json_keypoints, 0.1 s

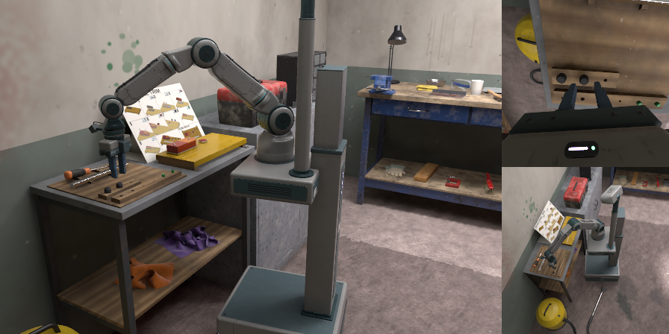R 497 410 925, -1 0 -100, -5 -100 0, 34. Base. Camera -360 1606 1433, 29 -90 -33, -95 -31 0
{"arm": {"points": [498.3, 410.1, 1045.5, 498.7, 436.5, 925.4, 495.9, 383.0, 925.6]}, "base": [0.0, 0.0, 0.000]}

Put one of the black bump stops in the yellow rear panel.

{"arm": {"points": [498.5, 412.4, 1040.6, 499.0, 439.0, 920.5, 496.4, 385.5, 920.6]}}
